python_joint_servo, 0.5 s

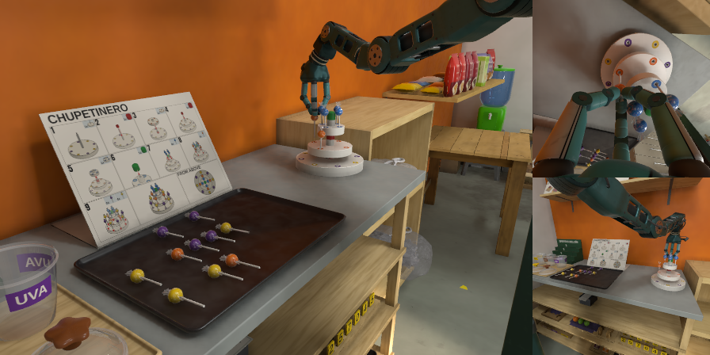R joints 10 62 47 16 -75 156, 702 -76 999, -6 0 -100, -96 -27 6, 5, tips 0 -11 152, 8 5 153, -9 5 153. Torso joints 681. Base. Camera -341 796 1237, 79 -51 -33, -55 -84 -1
arm.servo_j([0.167, 1.078, 0.812, 0.281, -1.315, 2.717])
arm.gripper.move(0.005)
arm.move_thumb(0.000, -0.011, 0.152)
arm.move_index(0.008, 0.005, 0.153)
arm.move_middle(-0.009, 0.005, 0.153)
torso.move(0.681)
base.move(0.000, 0.000, 0.000)

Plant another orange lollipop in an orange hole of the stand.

arm.servo_j([0.166, 1.061, 0.796, 0.284, -1.284, 2.708])
arm.gripper.move(0.000)
arm.move_thumb(0.000, -0.008, 0.150)
arm.move_index(0.004, 0.002, 0.150)
arm.move_middle(-0.007, 0.004, 0.152)
